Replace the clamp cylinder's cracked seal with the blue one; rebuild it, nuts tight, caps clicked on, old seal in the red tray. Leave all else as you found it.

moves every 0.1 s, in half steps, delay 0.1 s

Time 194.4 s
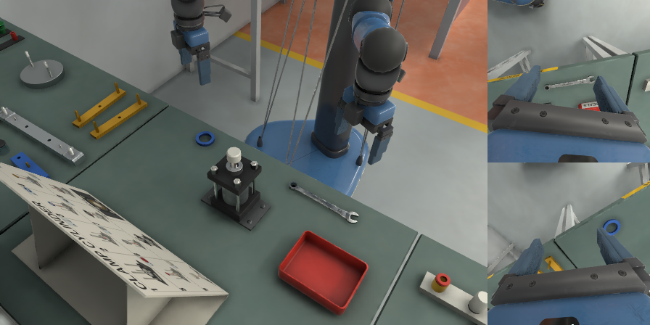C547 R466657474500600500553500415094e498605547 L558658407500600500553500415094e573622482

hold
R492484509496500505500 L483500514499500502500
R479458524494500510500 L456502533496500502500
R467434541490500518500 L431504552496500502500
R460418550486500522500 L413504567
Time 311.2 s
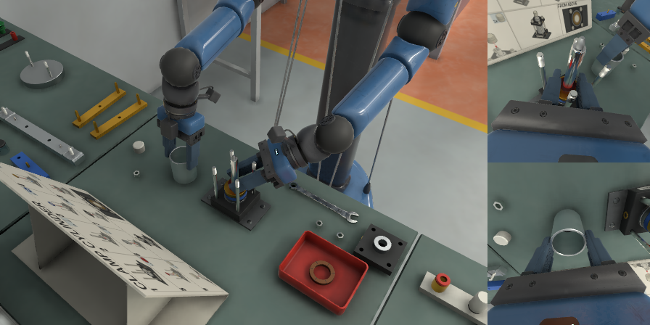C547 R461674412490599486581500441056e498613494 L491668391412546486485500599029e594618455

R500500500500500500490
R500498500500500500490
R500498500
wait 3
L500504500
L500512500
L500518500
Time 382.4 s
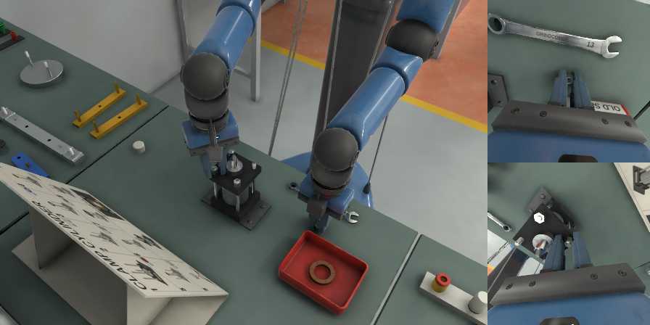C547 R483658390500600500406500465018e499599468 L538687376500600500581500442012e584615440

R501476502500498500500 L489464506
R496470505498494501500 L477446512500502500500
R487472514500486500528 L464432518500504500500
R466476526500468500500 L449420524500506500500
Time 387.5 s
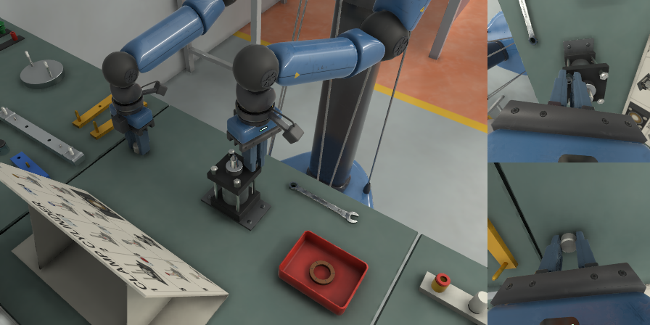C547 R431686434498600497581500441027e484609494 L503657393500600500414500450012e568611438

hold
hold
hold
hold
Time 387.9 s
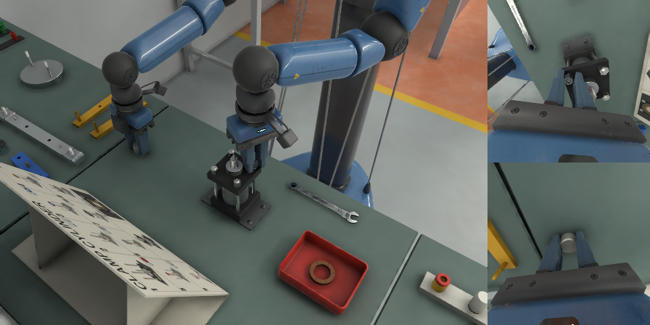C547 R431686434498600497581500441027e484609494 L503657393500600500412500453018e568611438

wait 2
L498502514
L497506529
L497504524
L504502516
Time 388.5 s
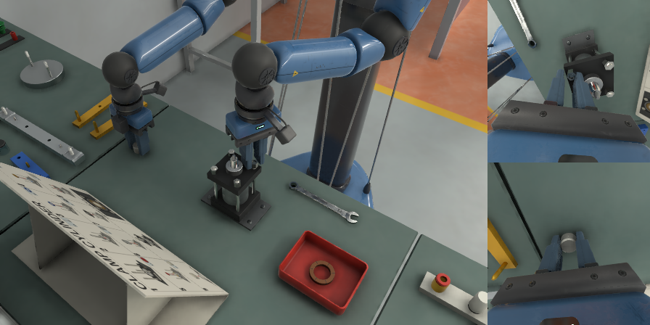C547 R431686434498600497581500441027e484609494 L502658397499600500412499453019e568611440

L516500514
L526500516
L527500509
L521500496
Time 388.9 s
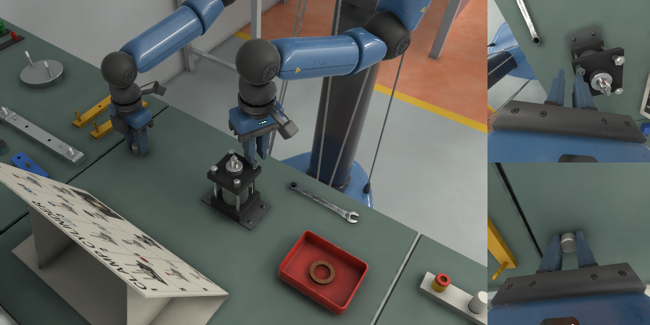C547 R431686434498600497581500441027e484609494 L505658400500600500411500453018e572613442

L523500470
L529500447
L517500451
L500500473
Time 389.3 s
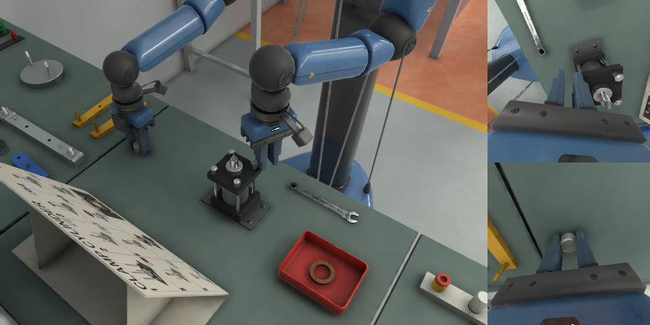C547 R432686434498600497581500441027e484609494 L510658393500600501412500453017e573613440

L485500483
L476500488
L477500494
L483498502
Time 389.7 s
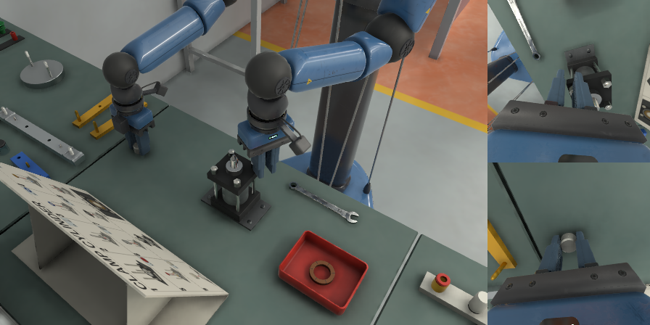C547 R431686434498600497581500441027e484609494 L507658390500600500412500453018e570611438

L481498516
L477498525
L483498520
L495498507
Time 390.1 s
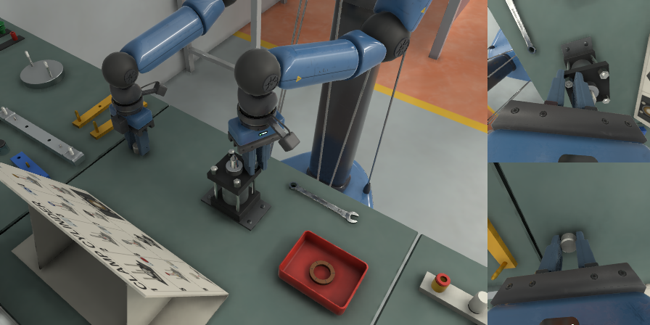C547 R431686434498600497581500441027e484609494 L503658393500600500412500453018e568611438

hold
hold
hold
L500500500
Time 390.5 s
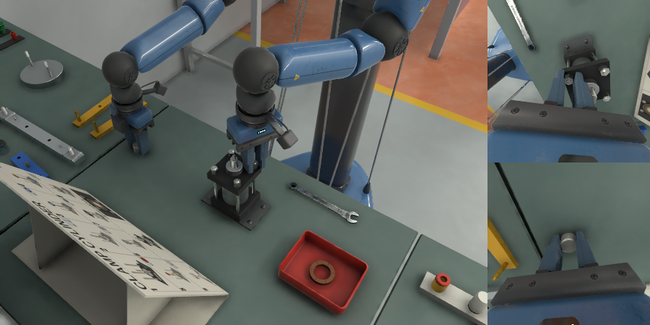C547 R431686434498600497581500441027e484609494 L503658393500600500412500453018e568611438

hold
L501500502
hold
hold
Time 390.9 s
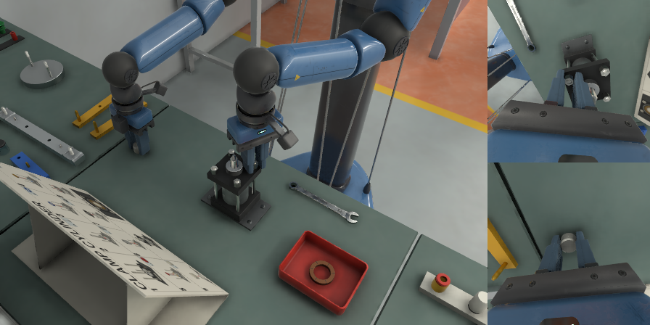C547 R431686434498600497581500441027e484609494 L503658393500600500412500453018e568611438

hold
L497500515
L494500528
L497498524
L503500519
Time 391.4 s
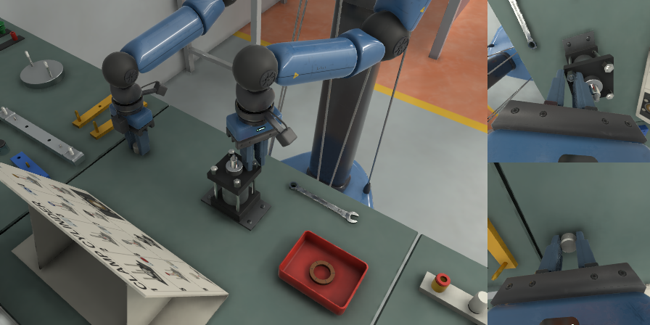C547 R431686434498600497581500441027e484609494 L502658396500600500412500453019e568611440

L515500517
L526500516
L529500508
L521500496
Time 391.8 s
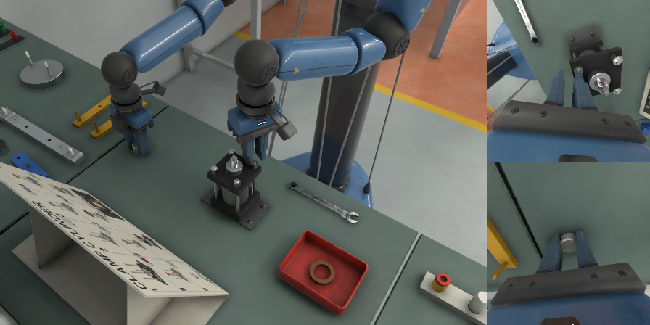C547 R431686434498600497581500441027e484609494 L505658400499600500411500453019e572613442

L523500470
L528500445
L515500451
L501500475
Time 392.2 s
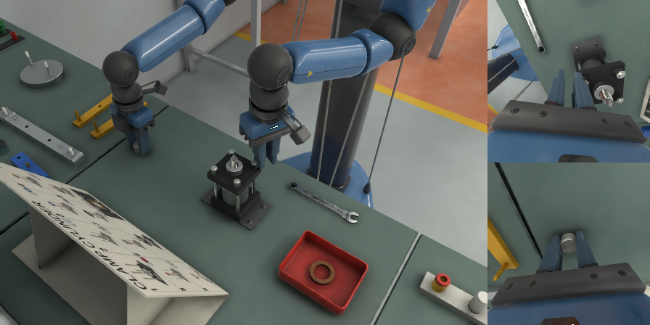C547 R431686434498600497581500441027e484609494 L510658393500600501412500453017e573613440

L486500485
L478500489
L479498495
L483498502
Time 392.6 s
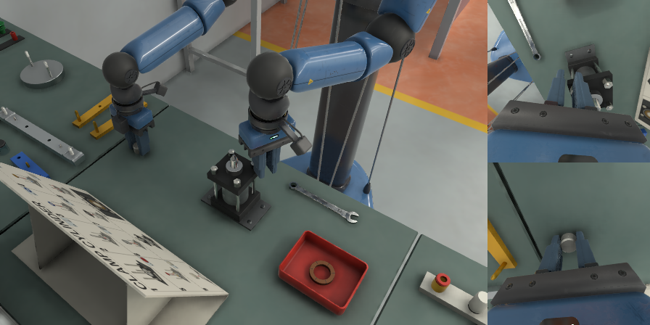C547 R431686434498600497581500441027e484609494 L507658390500600500412500453018e570611438

L481498515
L479498524
L486498521
hold
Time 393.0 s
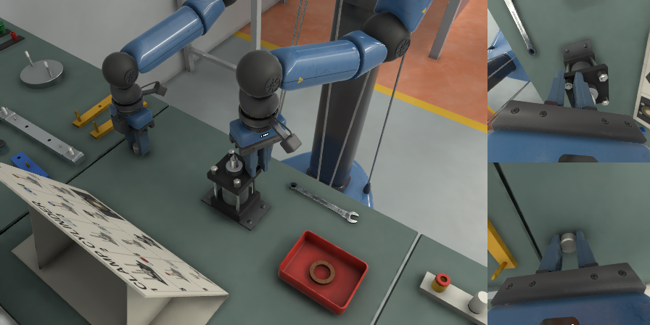C547 R431686434498600497581500441027e484609494 L503658393500600500412500453018e568611438

hold
hold
hold
hold
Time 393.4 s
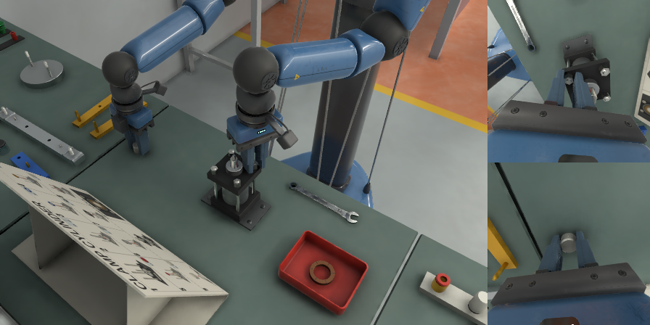C547 R431686434498600497581500441027e484609494 L503658393500600500412500453018e568611438

L500500500500452500500
L501498502500404500500
L501498502500390500500
L500500500500390500500
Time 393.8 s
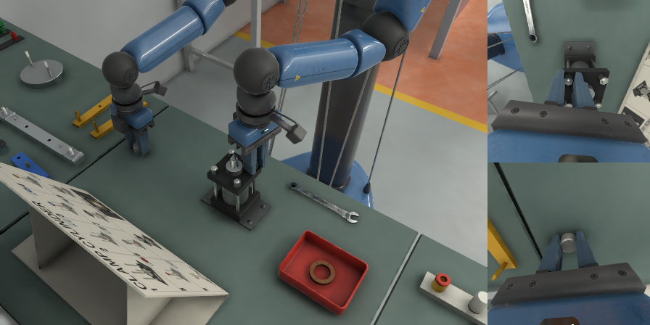C547 R431686434498600497581500441027e484609494 L503658393500600500443500418018e568611438

L500500500500390500500
L500500500500388500500
L500500500500388500500
L500498500500388500500
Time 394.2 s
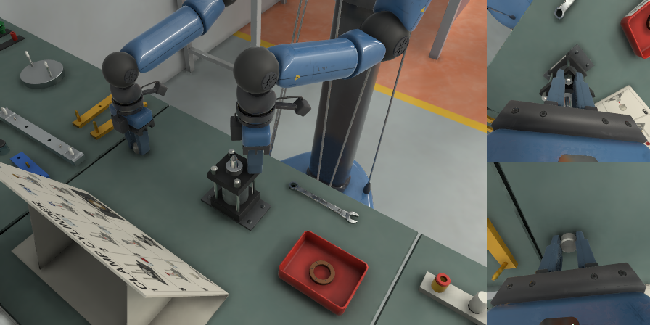C547 R431686434498600497581500441027e484609494 L503658393500600500525500403018e568611438

L500498500500388500500
L500500500501388502500
L500500500501388502500
L501500502500390500500
